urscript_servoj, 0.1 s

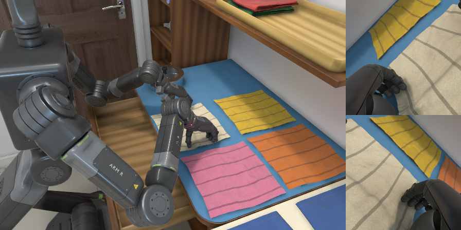R joints 40 30 -51 114 20 -83 46, 476 -96 775, 2 1 -100, 98 18 2, 72, tips 14 3 124, 21 90 125, 4 90 125, -12 90 122, -27 92 108. L joints 25 16 -30 116 8 -90 28, 471 109 775, 1 0 -100, -99 13 -1, 62, tips 16 -8 125, 21 -83 125, 4 -86 125, -12 -84 122, -28 -85 109. Torso joints 237. Base. Camera 150 -773 1470, 25 75 -61, 94 -34 -3
servoj([0.7012, 0.5211, -0.8832, 1.9873, 0.3484, -1.4534, 0.8082]) # right
rq_move(63) # right
set_thumb([0.014, 0.003, 0.124]) # right
set_index([0.021, 0.090, 0.125]) # right
set_middle([0.004, 0.090, 0.125]) # right
set_ring([-0.012, 0.090, 0.122]) # right
set_little([-0.027, 0.092, 0.108]) # right
servoj([0.4450, 0.2780, -0.5274, 2.0162, 0.1380, -1.5758, 0.4871]) # left
rq_move(90) # left
set_thumb([0.016, -0.008, 0.125]) # left
set_index([0.021, -0.083, 0.125]) # left
set_middle([0.004, -0.086, 0.125]) # left
set_ring([-0.012, -0.084, 0.122]) # left
set_little([-0.028, -0.085, 0.109]) # left
set_torso([0.237])
set_base([0.000, 0.000, 0.0000])

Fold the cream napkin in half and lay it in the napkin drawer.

servoj([0.6993, 0.5212, -0.8837, 1.9879, 0.3451, -1.4514, 0.8097]) # right
rq_move(68) # right
set_thumb([0.015, 0.005, 0.124]) # right
set_index([0.021, 0.089, 0.125]) # right
set_middle([0.004, 0.089, 0.125]) # right
set_little([-0.027, 0.091, 0.109]) # right
servoj([0.4414, 0.2798, -0.5282, 2.0146, 0.1344, -1.5644, 0.4870]) # left
rq_move(132) # left
set_thumb([0.016, -0.013, 0.125]) # left
set_index([0.021, -0.082, 0.125]) # left
set_middle([0.004, -0.083, 0.125]) # left
set_ring([-0.012, -0.080, 0.122]) # left
set_little([-0.028, -0.083, 0.109]) # left
set_base([0.000, 0.000, -0.0001])
